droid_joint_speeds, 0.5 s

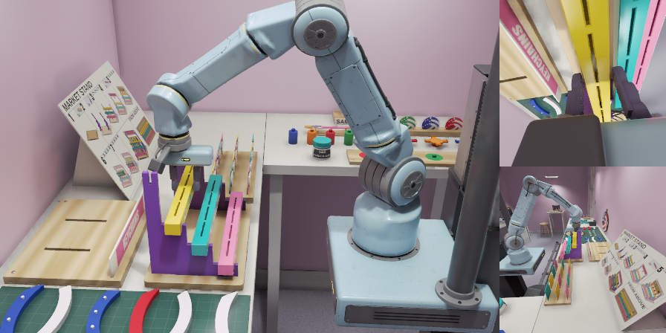R joints -35 27 -37 105 3 63 62, 527 65 970, 0 0 -100, -100 -1 0, 36. Torso joints 466. Base. Camera 308 1057 1498, 6 -90 -44, -100 -6 0

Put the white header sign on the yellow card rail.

[0.20, 0.28, 0.07, -0.64, -0.10, 0.46, -0.13, 0.78, 0.000, 0.000, 0.000, 0.000]
